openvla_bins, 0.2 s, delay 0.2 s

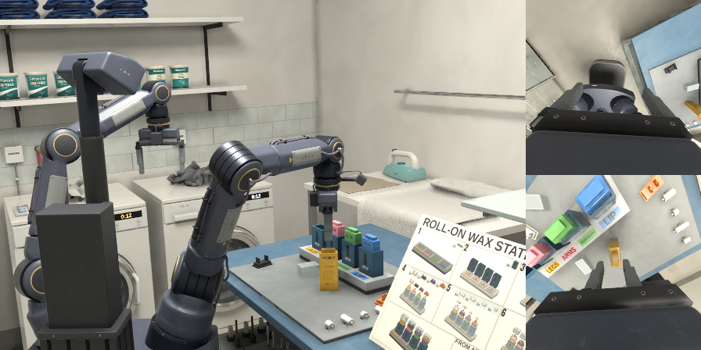R 171 153 1524, 5 98 20, -10 20 -97, 34. L -296 -18 1721, 4 98 20, 100 -3 -7, 110. Base. Camera 622, -4 -98 -20

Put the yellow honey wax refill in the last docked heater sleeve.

128 131 128 128 127 128 80 128 128 128 128 128 128 255 128 128 128
